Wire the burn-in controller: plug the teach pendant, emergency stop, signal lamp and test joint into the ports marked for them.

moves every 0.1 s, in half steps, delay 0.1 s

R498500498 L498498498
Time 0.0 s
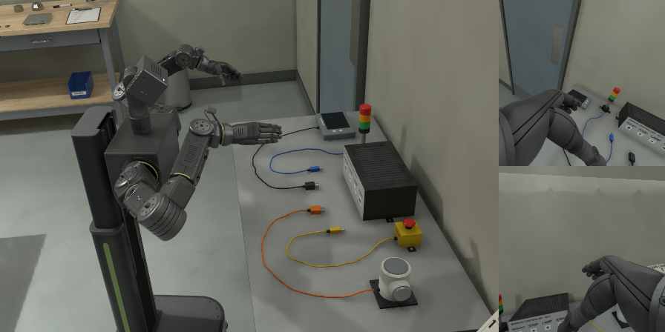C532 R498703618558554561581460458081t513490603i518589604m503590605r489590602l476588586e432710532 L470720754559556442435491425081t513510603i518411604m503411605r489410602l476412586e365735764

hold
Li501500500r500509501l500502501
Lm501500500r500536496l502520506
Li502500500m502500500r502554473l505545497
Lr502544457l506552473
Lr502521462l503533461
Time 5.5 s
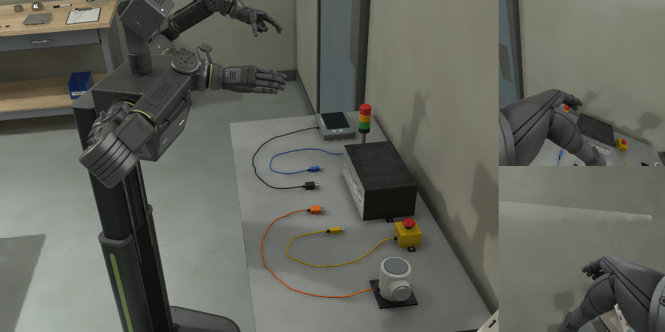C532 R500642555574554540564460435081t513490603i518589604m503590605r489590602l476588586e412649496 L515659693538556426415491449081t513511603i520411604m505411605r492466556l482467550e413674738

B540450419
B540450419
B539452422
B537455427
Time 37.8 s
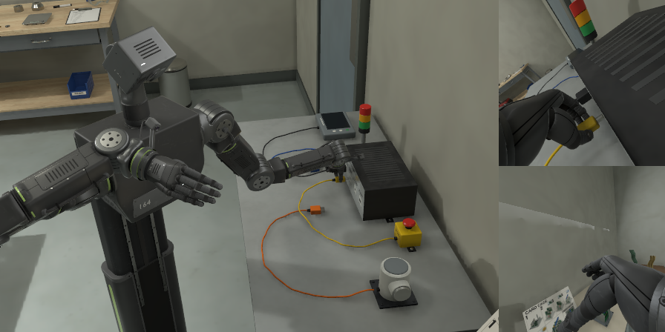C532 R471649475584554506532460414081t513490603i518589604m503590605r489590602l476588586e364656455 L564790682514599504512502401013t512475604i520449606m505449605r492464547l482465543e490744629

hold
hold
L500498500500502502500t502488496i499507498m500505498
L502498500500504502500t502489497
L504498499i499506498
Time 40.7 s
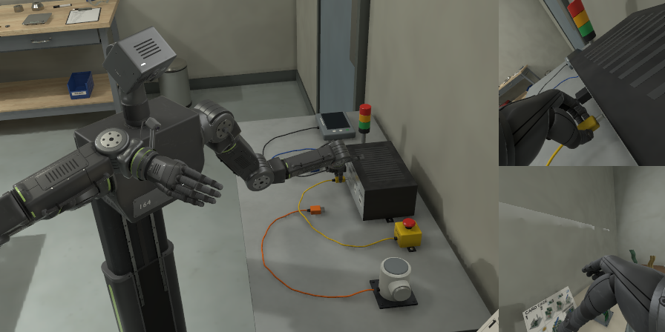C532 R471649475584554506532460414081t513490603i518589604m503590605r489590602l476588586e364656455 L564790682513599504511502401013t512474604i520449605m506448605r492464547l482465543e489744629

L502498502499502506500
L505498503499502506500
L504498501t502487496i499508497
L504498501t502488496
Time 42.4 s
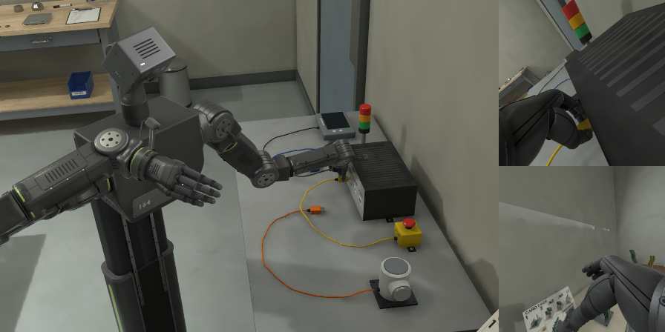C532 R470649476584554506532460414081t513490603i518589604m503590605r489590602l476588586e364656455 L567790682513599503510502401012t511474604i517450605m507449605r492464547l482465543e493742629

L520500496502496498500
L520500496500496498500
L520498496t508464480i497520491m501517491
L520498498500498498500t508465481i497519491
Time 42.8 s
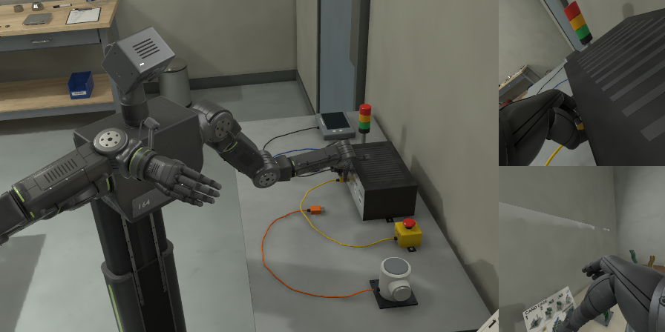C532 R470649476584554507532460414081t513490603i518589604m503590605r489590602l476588586e364656455 L568790682513599504513502401012t510473604i520449605m503449605r492464547l482465543e496741628

L520500498t509466482
L520500498t509467483
L518502498
hold
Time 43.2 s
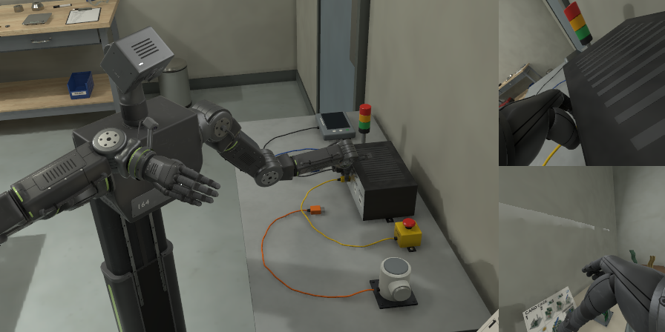C532 R470649476584554506532460414081t513490603i518589604m503590605r489590602l476588586e364656455 L570789682513599504514502401012t508473604i516449605m506449605r492464547l482465543e497740628

L506500499500504498500t508467483i501519492m498517491
L496500501500506498500
L490500502500508498500
L488500503500506500500
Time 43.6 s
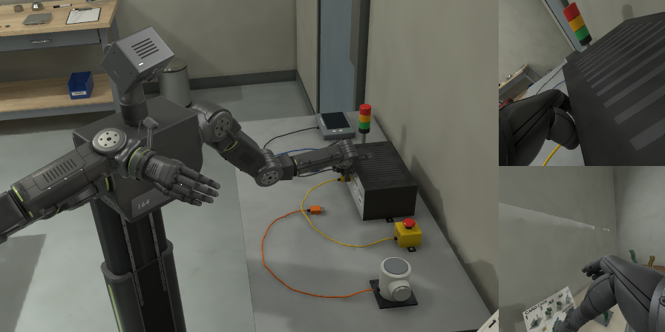C532 R470649476584554506532460414081t513490603i518589604m503590605r489590602l476588586e363656455 L570789682514599504512502401012t509473604i517449605m505448605r492464547l482465543e496741629

L488500503
hold
hold
hold
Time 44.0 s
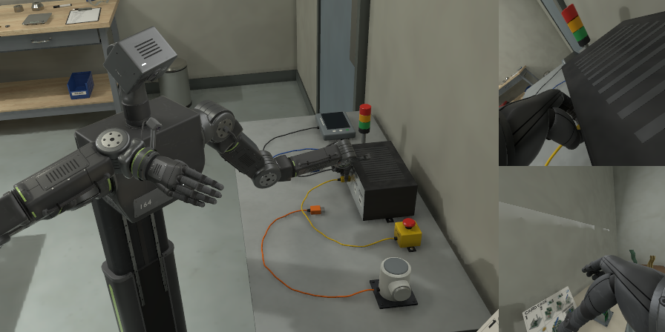C532 R471649475584554506532460414081t513490603i518589604m503590605r489590602l476588586e363656455 L569790682514599503510502400012t510473604i517449605m505449605r492464547l482465543e494742629

L496500501t502482494i500510497m500509497
L498500502t499500500i499500500m500501500
Lt500501500i500499500m500499500
L496498501500500498500t500501500i500498500m499498500
L492492500501500494500t500500499i500498500m500497500
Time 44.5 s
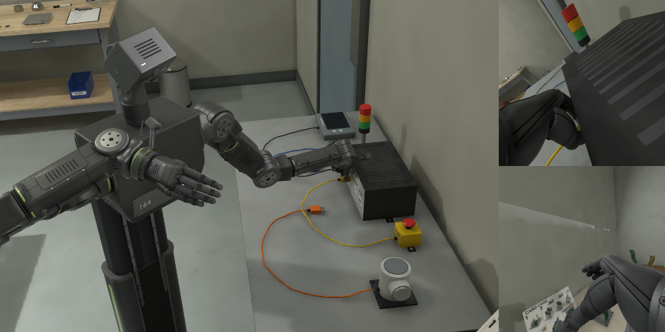C532 R471649475584554506532460414081t513490603i518589604m503590605r489590602l476588586e363656455 L569790682514599503510502401016t510476604i517447606m505447605r492464547l482465543e495742629

L484482501501500485500t500501500i499497500m500497500
L472466502501502475500t501505500i501495500m500496500r500501503l500501502e439526501
L462454502501502467500t502504500i502496500l500502503e420530499
L459450501500502465500r500502506l500502505
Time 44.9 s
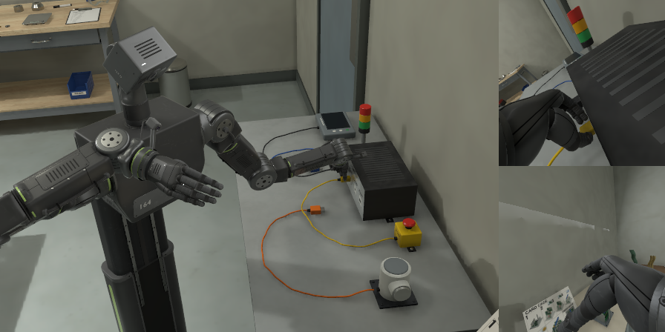C532 R471649475584554506532460414081t513490603i518589604m503590605r489590602l476588586e364656455 L567786683523597503510501400023t511479604i517444606m505444606r492464548l482466544e486745629

L464456502501502469500t501500500i502499500m500499500r500500503l500500503
L476470501502502479500r500500503l500500503
L486484501501500487500r500500502
L492492502
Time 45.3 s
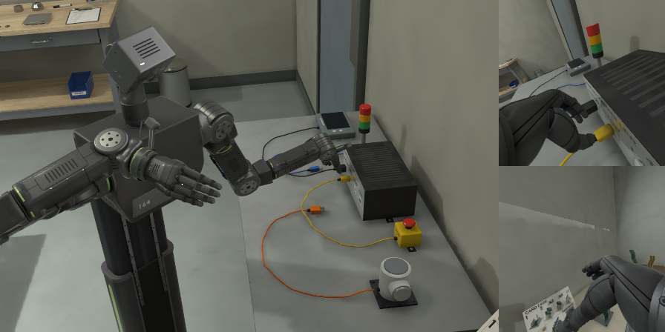C532 R470649475584554506532460414081t513490603i518589604m503590605r489590602l476588586e364656455 L562779683539592504508500400026t512480604i520442606m505442606r492465553l481467548e477749628

Lt501499500r500501502l501500501
hold
hold
L487502515t500502500i500497500m500497500
L474506532500498498500
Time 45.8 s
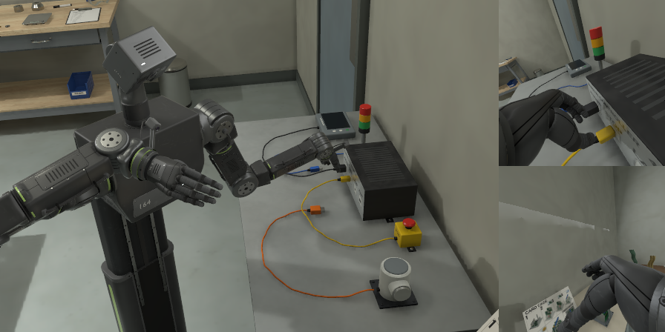C532 R471649475584554506532460414081t513490603i518589604m503590605r489590602l476588586e364656455 L561778683540591504509500400025t513480604i520442606m505442606r492466555l482467550e476749628

L454512559500494498500
L438516579500490498500
L427518596500488500500
L422520601500490498500e467486538
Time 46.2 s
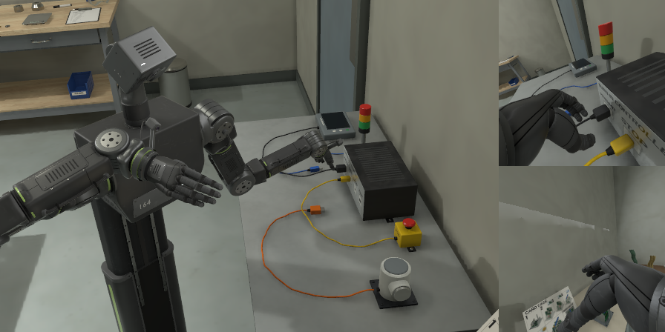C532 R471649475584554506532460414081t513490603i518589604m503590605r489590602l476588586e364656455 L552781695541591505513500401030t512482604i520439606m505439606r492466555l482467550e472748631

L424528599500490498500e469484537
L428536592502490498500e475482534
L441540575
L455538557502494500500
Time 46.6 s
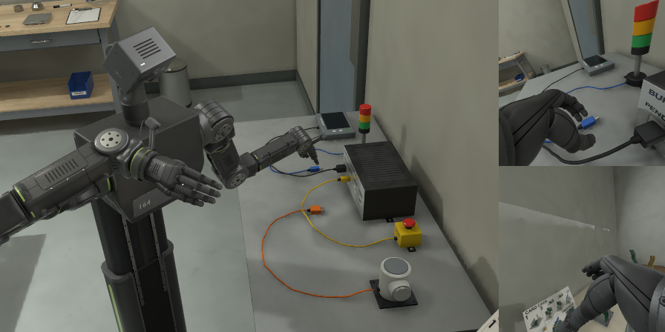C532 R471649476584554506532460414081t513490603i518589604m503590605r489590602l476588586e364656455 L542786710542591507518499402030t512482604i520439606m505439606r492466555l482467550e467745638

L471528535
L484518520
L492508508
hold
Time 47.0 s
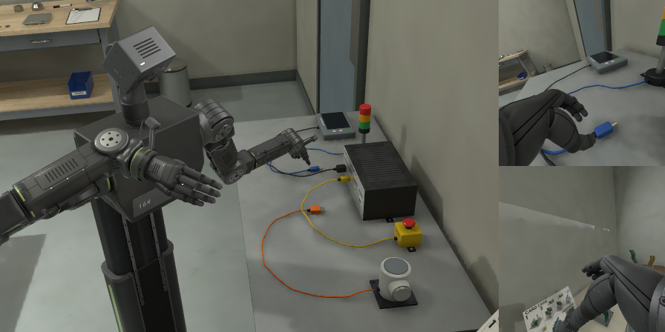C532 R471649476584554506532460414081t513490603i518589604m503590605r489590602l476588586e364656455 L537791717542591508520500402030t512482604i520439606m505439606r492466555l482467550e467744639

hold
hold
hold
L509506502
L517516504
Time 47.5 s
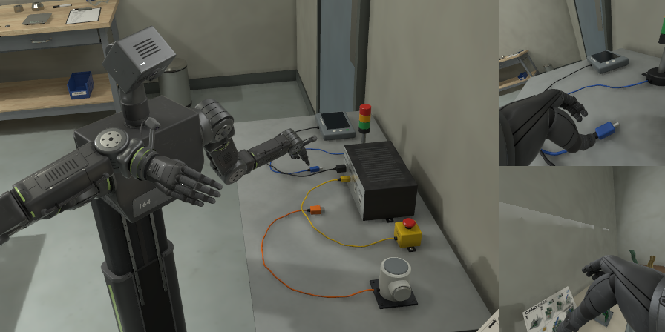C532 R471649475584554506532460414081t513490603i518589604m503590605r489590602l476588586e364656455 L537792717542591509520500402030t512482604i520439606m505439606r492466555l482467550e468744639

L528528506
L532538505500502500500
L528540504
L519538504
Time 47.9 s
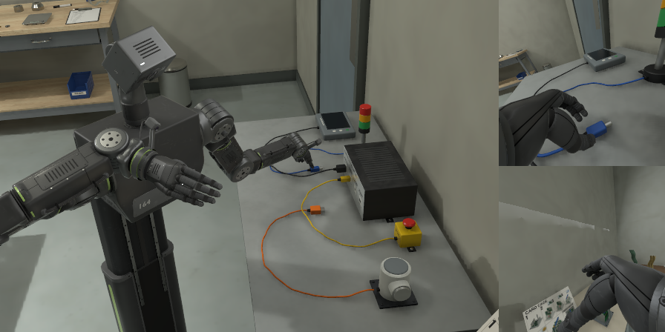C532 R471649476584554506532460414081t513490603i518589604m503590605r489590602l476588586e364656455 L543798718542591508519500402030t512482604i520439606m505439606r492466555l482467550e475742640

L509528502
L502520502
hold
hold
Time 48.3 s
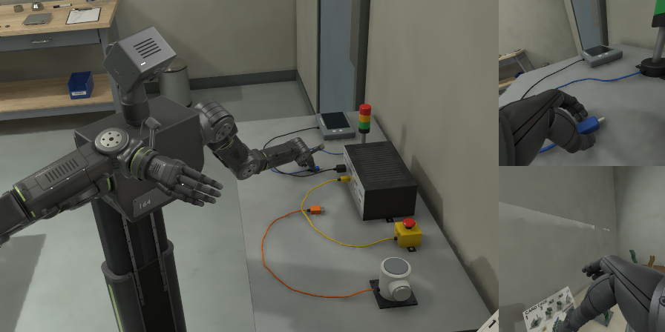C532 R471649475584554506532460414081t513490603i518589604m503590605r489590602l476588586e364656455 L544801718542591508519500402030t512482604i520439606m505440605r492466555l482467550e478741641

hold
Lt500497500i500504500m500503500
Lt500495500i500506500m500505500
Lt500495500i500506500
Lt500496500i500506500m500505500
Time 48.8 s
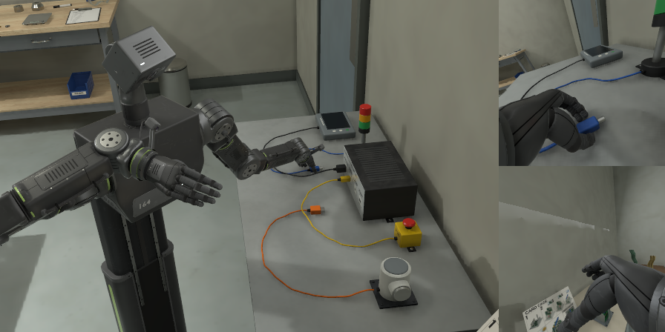C532 R471649475584554506532460414081t513490603i518589604m503590605r489590602l476588586e364656455 L544801718542591508519500402022t512478604i520444606m505443605r492466555l482467550e478741641

Lt500496500i500505500m500505500
Lm500505500
Lt500501500m500502500
Lt501486496i499509497m500505498r500500499
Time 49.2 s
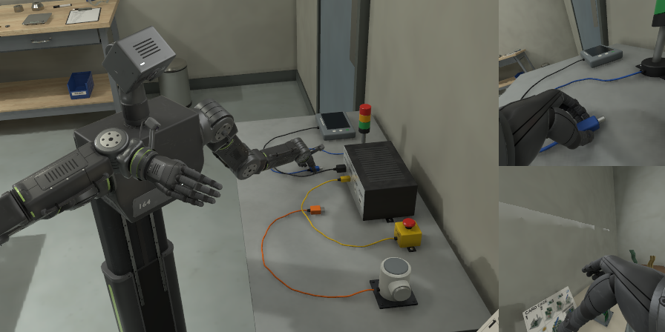C532 R471649475584554506532460414081t513490603i518589604m503590605r489590602l476588586e364656455 L544801718542591508519500402016t512476605i520448606m505447605r492466555l482467550e478741641

Lt503472488i498515494m499511495r500500498l500500498
Lt504466483i497518492m499514493
Lt504475489i497514494m499510495r500500497
Lt504478491i498513495l501500498
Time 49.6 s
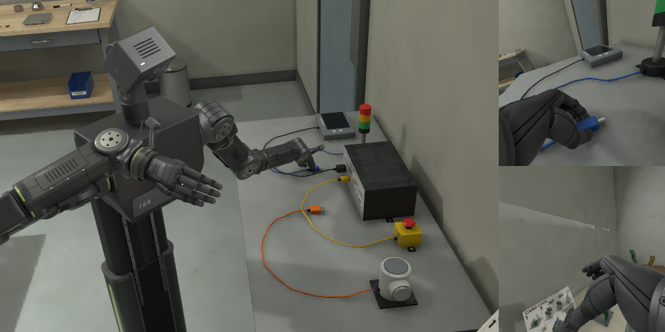C532 R471649475584554506532460414081t513490603i518589604m503590605r489590602l476588586e364656455 L544802718542591508519500402012t512473604i520449605m505448604r492466553l482467548e478741641

Lt503483494i499511496m499508497r500500498
Lt503484494m500506497r500500498l500500498
L500500500t502485495i498509497m500505498r500500498l500500498
Lt502487496r500500498
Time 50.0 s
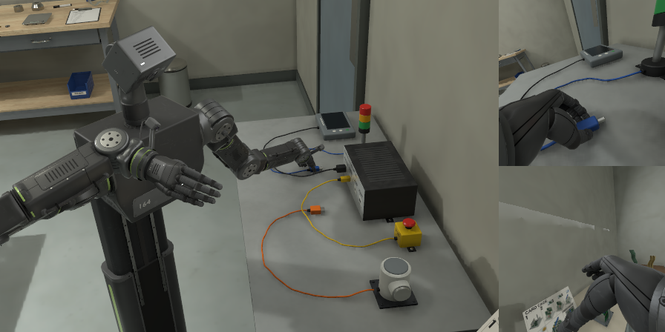C532 R471649475584554506532460414081t513490603i518589604m503590605r489590602l476588586e364656455 L544802718542591508519500402013t512474604i520449605m505448604r492466550l482467545e478741641

L500498500r499500498l500500498
L499484496t502485495l500499498
L500464492t503484495r500499499
L502432481t503482493i499510496m499506497r500499499
L506410470t503480493i498511496m499507497l500499499
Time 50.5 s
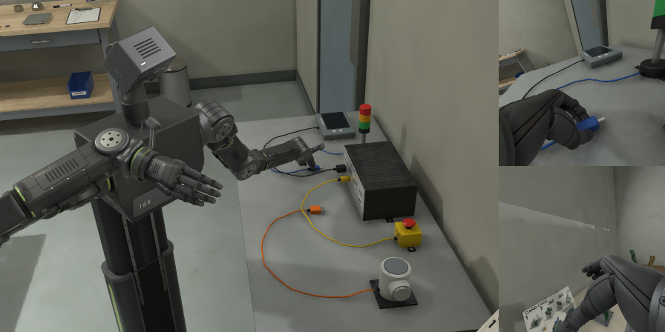C532 R471649476584554506532460414081t513490603i518589604m503590605r489590602l476588586e364656455 L544798717541591508519500402013t512474604i520449605m505448604r492466548l482466543e476742640

L509416441500502500500t503478491i498513495m499509496r500499499
L514436415500504500500t504474489i497515494m500511495
L519468391500506500500t505473487i498516493r500499499e473534451
L523490380500508500500t505472487i498518493m500513494r499499500
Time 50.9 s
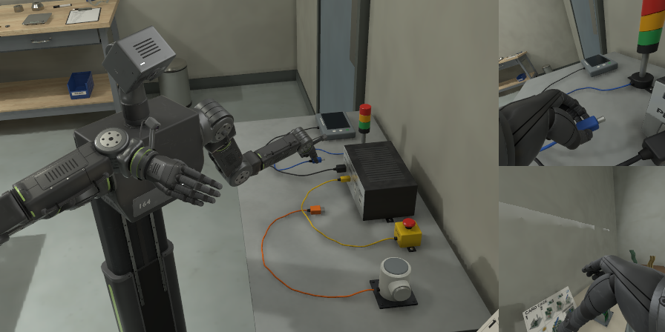C532 R471649476584554506532460414081t513490603i518589604m503590605r489590602l476588586e364656455 L546785707542591508518501402012t512473604i519449605m505448604r492465547l482465543e470747634

L526504376498508500500i498517493
L525508374498510500500t504474489m499512495
L525508374498510500500t504476490i495514495m499511496
L526510376t504479492i497513495m499509496e492522438
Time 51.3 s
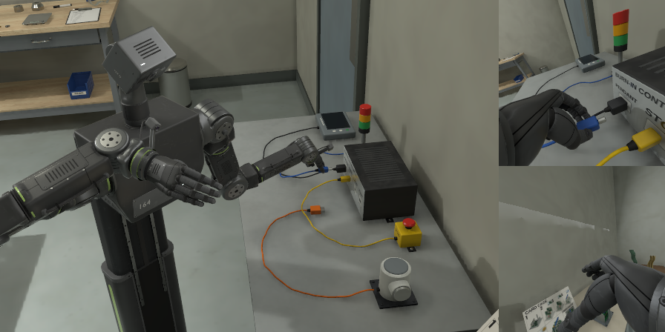C532 R471649475584554506532460414081t513490603i518589604m503590605r489590602l476588586e364656455 L550786683541591506513501401012t512473604i520449605m506448605r491464547l482465542e467752622

L537512387498508500500t504482493i498511496m499508497
L549516405500508500500t504484494i499510496m499507497
L558518438t503486496i498509497m499506498
L557520469t502491498i498507498m500503499
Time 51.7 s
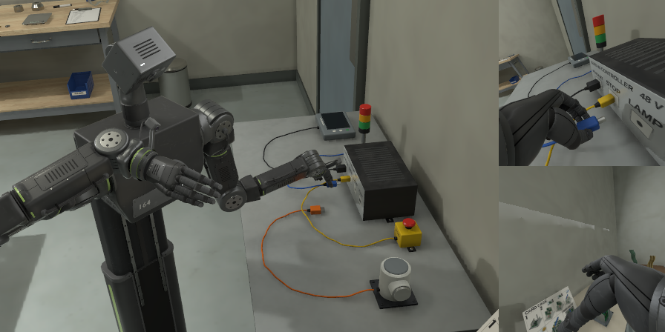C532 R471649475584554506532460414081t513490603i518589604m503590605r489590602l476588586e364656455 L558788665541591504509501400013t513474604i520449605m505448605r491464547l482465542e470754614

L543514491t502488497i498508498m500504499
L525510501498500500500t503486496i499509497m500505498
L511502502t503484495i499510497
Lt502489496i499508497m499504498
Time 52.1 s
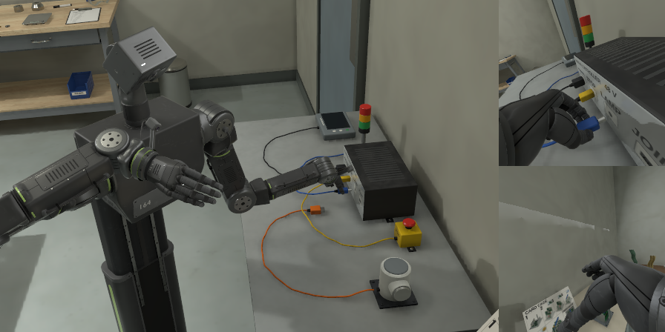C532 R471649475584554506532460414081t513490603i518589604m503590605r489590602l476588586e364656455 L564790664541591504508500400013t513474604i520449606m506448605r491464547l482465542e476754614

Lt502489497
hold
Lt503486496i498508497m500504498
Lt503483495i498509497m500505498
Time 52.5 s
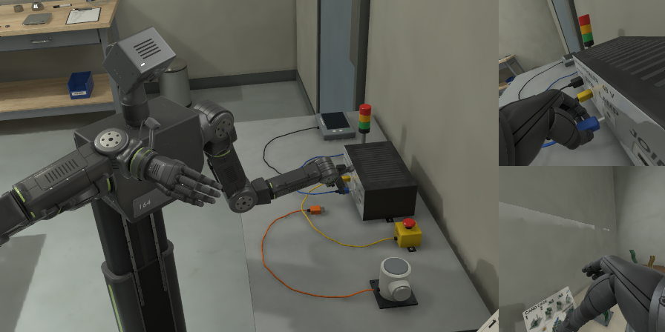C532 R471649475584554506532460414081t513490603i518589604m503590605r489590602l476588586e364656455 L564790664541591504508500400014t513475604i520449605m505448605r491464547l482465542e476754614

L502498502500492502500m500506498
L507496503500486502500i498510497
L509496502
L508498500t502485495
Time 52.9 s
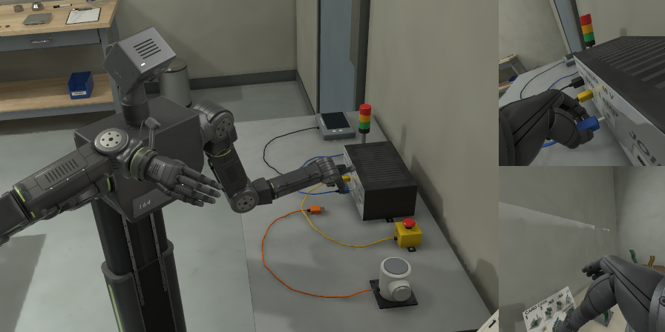C532 R471649475584554506532460414081t513490603i518589604m503590605r489590602l476588586e364656455 L565790664540591506513500401013t513474604i520449606m505448605r491464547l482465542e479753613

L508498500t502487496i499509497m500505498
L508498500t502488496m500504498
L509498502i499508497
L509498502t502489497
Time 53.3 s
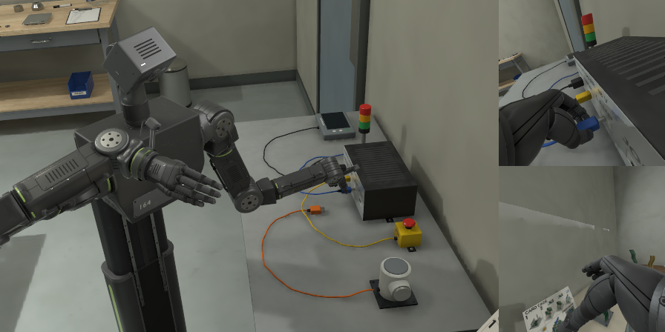C532 R471649475584554506532460414081t513490603i518589604m503590605r489590602l476588586e364656455 L567790664540591506515500401014t513475604i520449606m505448605r491464547l482465542e480753613

L506498501
Lt503486496i499509497m500505498
Lt504482494i499510496m500506497
Lt504480493i498512496m499507497
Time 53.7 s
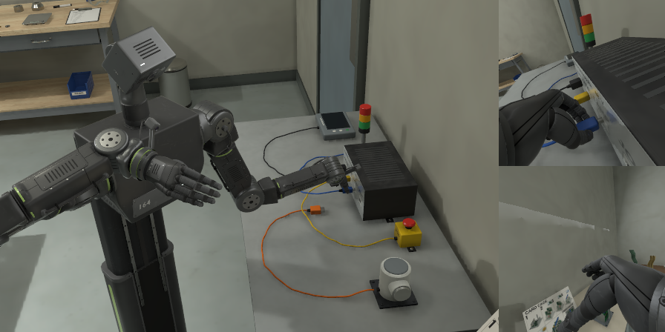C532 R470649475584554506532460414081t513490603i518589604m503590605r489590602l476588586e364656455 L567790664540591506515501401013t512474604i520449606m506448605r491464547l482465542e481753613

Lt504478492m499508497
L500500502500500500500t505474489i497515494m499510496
L502500502t507465481i497521490m499516492
L506500501500498500500t507464480
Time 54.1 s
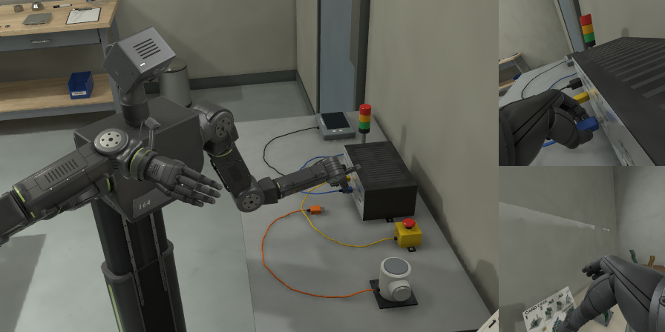C532 R471649475584554506532460414081t513490603i518589604m503590605r489590602l476588586e364656455 L567790664540591506515501401012t512474604i519449606m505448605r491464547l482465542e481753613

L510500500t507463479i497523489m500518491
L514500499500496500500
L518500498
L522498497500496500500
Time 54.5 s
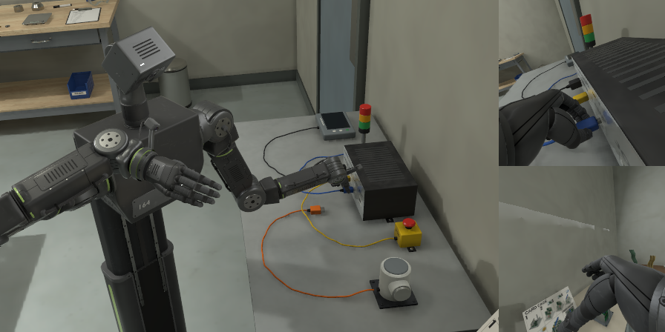C532 R470649475584554507532460414081t513490603i518589604m503590605r489590602l476588586e364656455 L569790665539592507517501401011t512473604i521450606m508448605r491464547l482465542e484752613

L521498495t507466481i495521490m496516492
L523500495t508467483i496520491m496515493
L523502495500500498500t506469485i496518493
L524502497t506470486i497518493m498515493
